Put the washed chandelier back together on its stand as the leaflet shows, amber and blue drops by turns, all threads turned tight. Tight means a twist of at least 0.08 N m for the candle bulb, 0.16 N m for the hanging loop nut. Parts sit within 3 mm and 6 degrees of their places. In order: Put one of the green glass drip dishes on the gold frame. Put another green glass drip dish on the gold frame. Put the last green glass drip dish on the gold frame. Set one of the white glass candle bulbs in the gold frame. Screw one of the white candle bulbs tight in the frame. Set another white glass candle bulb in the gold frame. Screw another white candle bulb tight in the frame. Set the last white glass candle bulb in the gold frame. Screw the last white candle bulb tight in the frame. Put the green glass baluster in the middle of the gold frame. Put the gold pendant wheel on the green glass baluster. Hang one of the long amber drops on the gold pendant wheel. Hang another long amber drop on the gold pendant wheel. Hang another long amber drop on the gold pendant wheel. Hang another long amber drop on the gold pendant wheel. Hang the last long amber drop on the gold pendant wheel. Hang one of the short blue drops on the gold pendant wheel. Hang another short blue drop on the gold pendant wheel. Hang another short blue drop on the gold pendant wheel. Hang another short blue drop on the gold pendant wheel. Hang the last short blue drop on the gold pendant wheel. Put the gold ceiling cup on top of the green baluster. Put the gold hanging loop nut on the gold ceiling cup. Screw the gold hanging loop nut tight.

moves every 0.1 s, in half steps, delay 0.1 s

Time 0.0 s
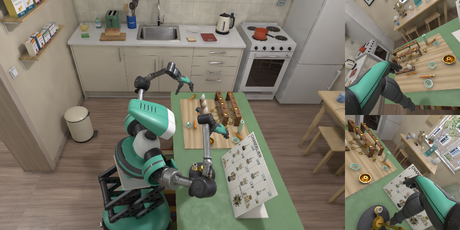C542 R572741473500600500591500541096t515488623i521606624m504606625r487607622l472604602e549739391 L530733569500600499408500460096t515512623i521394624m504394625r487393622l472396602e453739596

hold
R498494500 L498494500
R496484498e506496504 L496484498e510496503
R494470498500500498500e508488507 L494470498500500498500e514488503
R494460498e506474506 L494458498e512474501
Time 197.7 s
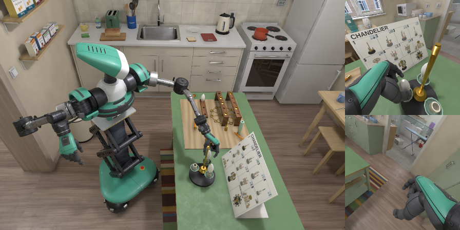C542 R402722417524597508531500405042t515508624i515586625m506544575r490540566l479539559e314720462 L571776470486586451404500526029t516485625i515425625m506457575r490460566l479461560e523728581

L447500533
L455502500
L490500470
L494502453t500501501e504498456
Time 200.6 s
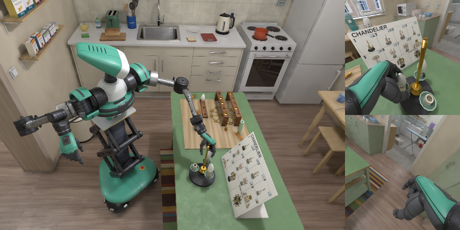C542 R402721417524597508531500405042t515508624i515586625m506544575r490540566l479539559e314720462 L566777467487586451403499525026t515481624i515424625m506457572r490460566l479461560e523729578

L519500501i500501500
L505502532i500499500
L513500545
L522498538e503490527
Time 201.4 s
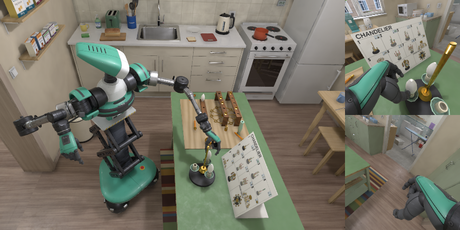C542 R402721417524597508531500405042t515508624i515586625m506544575r490540566l479539559e314720462 L573776472486586451404500526028t514483625i515425625m506457575r490460566l479461560e523728582

L500500500t501496499
hold
hold
Lt501497500
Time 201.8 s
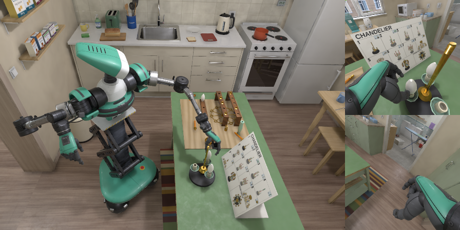C542 R402721417524597508531500405042t515508624i515586625m506544575r490540566l479539559e314720462 L573776472486586451404500527026t514482624i515425625m506457575r490460566l479461560e523728582

L497500501
L487500512t502497500
L476500523
L479500516500494500500t501500500
L487502499500486500500t500502500
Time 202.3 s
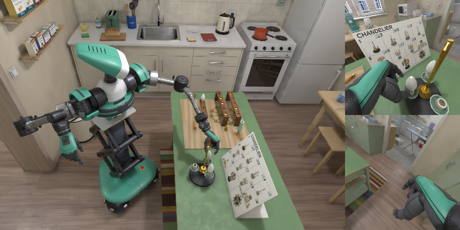C542 R402721417524597508531500405042t515508624i515586625m506544575r490540566l479539559e314720462 L570776475486586451403500526024t516479624i515425625m506457575r490460566l479461560e523728586

L493502485502478501500
L493504480502470501500
L491502477500466500500
L491504477500468500500
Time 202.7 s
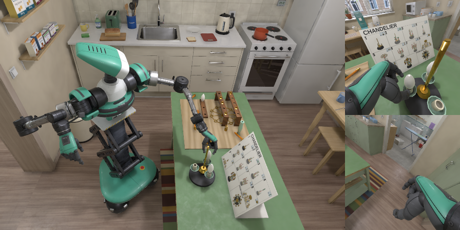C542 R402721417524597508531500405042t515508624i515586625m506544575r490540566l479539559e314720462 L569777473493586450401499512026t515481624i515425625m506457575r490460566l479461560e523729583

L494500483500474500500
L496500488500482500500
L498500495501490498500
hold
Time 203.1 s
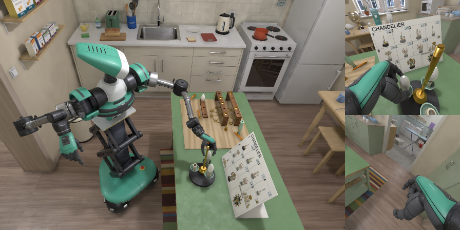C542 R402721417524597508531500405042t515508624i515586625m506544575r490540566l479539559e314720462 L568777469502586449400499494026t515481624i515425625m506457575r490460566l479461560e523730576

hold
hold
Lt500496500i500504500
hold
Lt500496500i500504500
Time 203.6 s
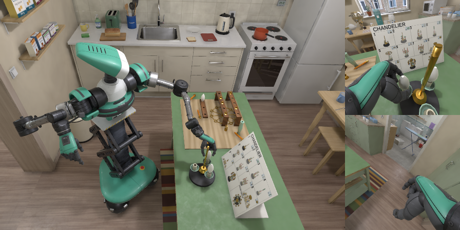C542 R402721417524597508531500405042t515508624i515586625m506544575r490540566l479539559e314720462 L568778469503586450400499492023t515479624i515427625m506457575r490460566l479461560e523731575

Lt500497500i500504500
Lt500497500i500504500
Lt500497500
Lt499500500i500499500
Lt500492498i501509498m500500498r500500499l500499499
Lt501483496i502518495m500500497r500500497l501500497
Lt502476493i503525492m500500497
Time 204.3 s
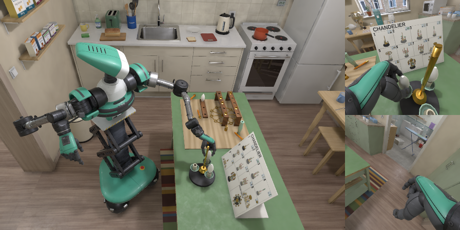C542 R402721417524597508531500405042t515508624i515586625m506544575r490540566l479539559e314720462 L568778469503586450400499492016t515475624i516431625m506456573r490460565l479461559e523731575

L500500500500502500500m500500497r500500497l501500497
L500500500500508500500t502476492i503524492m500500497r500500497l501500497
L500500500500516500500m500500497
L502500501500524500500m500500497r500500497l500500498e504490517
